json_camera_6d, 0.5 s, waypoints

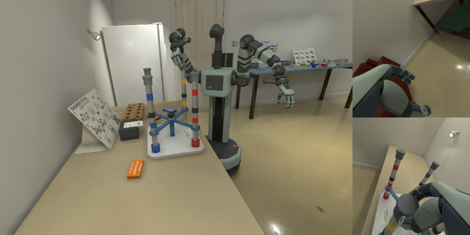R 35 -303 1004, 42 89 20, -39 38 -84, 29, tips 13 18 104, 21 60 105, 5 59 105, -9 36 47. L 624 -75 990, 6 91 40, -21 -38 90, 57, tips 13 -4 104, 20 -74 105, 5 -74 105, -8 -34 55. Base. Camera 521, -5 -92 -40
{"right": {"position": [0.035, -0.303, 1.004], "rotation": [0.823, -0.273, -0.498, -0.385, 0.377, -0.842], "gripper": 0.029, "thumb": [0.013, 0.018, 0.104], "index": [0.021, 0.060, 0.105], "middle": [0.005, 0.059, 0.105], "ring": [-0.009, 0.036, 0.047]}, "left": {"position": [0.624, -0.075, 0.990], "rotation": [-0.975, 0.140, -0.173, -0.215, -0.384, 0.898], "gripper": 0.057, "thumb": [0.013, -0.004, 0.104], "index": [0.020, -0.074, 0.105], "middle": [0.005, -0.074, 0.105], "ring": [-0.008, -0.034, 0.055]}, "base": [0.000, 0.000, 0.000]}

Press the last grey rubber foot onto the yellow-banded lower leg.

{"right": {"position": [0.038, -0.282, 1.013], "rotation": [0.831, -0.267, -0.488, -0.378, 0.372, -0.848], "gripper": 0.014, "thumb": [0.016, 0.052, 0.091], "index": [0.018, 0.041, 0.100], "middle": [0.004, 0.043, 0.099], "ring": [-0.009, 0.036, 0.046]}, "left": {"position": [0.624, -0.076, 0.991], "rotation": [-0.975, 0.142, -0.172, -0.215, -0.384, 0.898], "gripper": 0.058, "thumb": [0.013, -0.005, 0.104], "index": [0.021, -0.074, 0.106], "middle": [0.005, -0.074, 0.105], "ring": [-0.008, -0.034, 0.055]}, "base": [0.000, 0.000, 0.000]}
